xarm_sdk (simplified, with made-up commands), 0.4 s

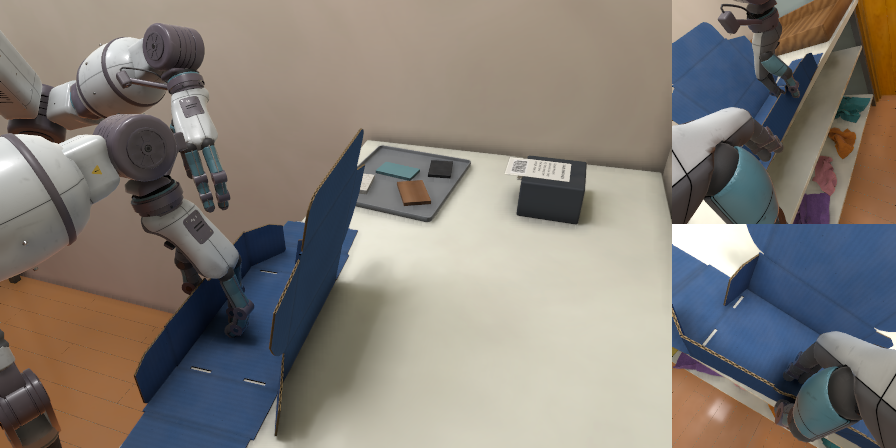R 476 356 847, -33 -18 -93, 83 42 -37, 43, tips 26 64 147, 30 123 156, 7 131 152. L 257 503 897, 1 0 -100, -97 24 -1, 119, tips 21 14 152, 30 -130 154, 6 -130 154. Base. Camera 1113 105 1370, -65 54 -53, 66 75 -5
right.set_servo_cartesian([476.0, 355.9, 846.6, -158.0, 0.7, 117.2])
right.set_gripper_position(304)
right.move_thumb(26.4, 64.0, 147.4)
right.move_index(29.6, 122.9, 155.5)
right.move_middle(6.6, 130.9, 151.7)
left.set_servo_cartesian([256.9, 503.3, 896.6, -179.6, 0.0, -103.8])
left.set_gripper_position(850)
left.move_thumb(21.2, 14.3, 151.6)
left.move_index(30.2, -129.9, 153.5)
left.move_middle(5.5, -129.8, 154.4)
base.move(0.0, 0.0, 0.0)

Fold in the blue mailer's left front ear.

right.set_servo_cartesian([471.7, 351.7, 828.5, -157.9, 0.4, 117.1])
right.set_gripper_position(213)
right.move_thumb(26.4, 68.6, 145.1)
right.move_index(30.5, 132.5, 152.2)
right.move_middle(3.0, 125.8, 155.3)
left.set_servo_cartesian([291.9, 529.0, 837.0, -179.9, -0.1, -104.3])
left.move_thumb(21.2, 14.2, 151.7)
left.move_middle(5.5, -129.9, 154.4)
base.move(0.1, 0.2, 0.0)
